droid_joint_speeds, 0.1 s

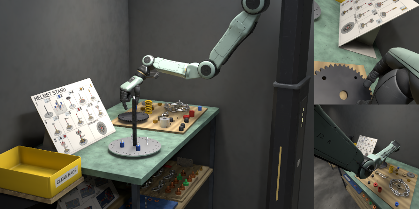R joints -5 28 70 34 -75 -59, 692 172 83, 2 5 -100, 49 87 5, 16, tips 19 31 148, 20 81 150, 8 52 89, -13 48 79. Torso joints 777. Camera -607 2163 763, 48 -84 -27, -87 -49 0

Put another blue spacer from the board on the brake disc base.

[0.33, 0.10, -0.19, -0.02, 0.11, -0.03, 0.86, 0.000, 0.000, 0.000, 0.000, 0.000, 0.000, 0.000, 0.000, 0.000, 0.000, 0.000, 0.000, 0.000]
